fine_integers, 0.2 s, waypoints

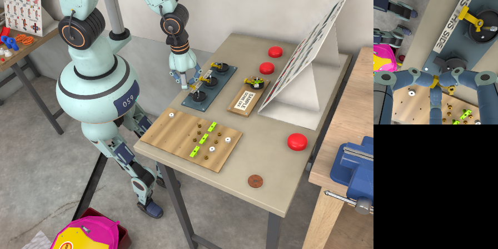R 315 68 64, 0 -1 -100, 100 -6 0, 10, tips 0 -13 132, 11 7 132, -11 7 132. Base. Camera 820 -603 744, -44 54 -72, 86 49 -16
31452,6847,6397,22886,21476,-110,1005,0,-1274,13186,1129,687,13232,-1134,660,13223,0,0,0

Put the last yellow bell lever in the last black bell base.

31160,7668,5197,22535,21956,-54,0,0,-169,12451,-341,-220,11979,367,-219,11971,2,-1,0
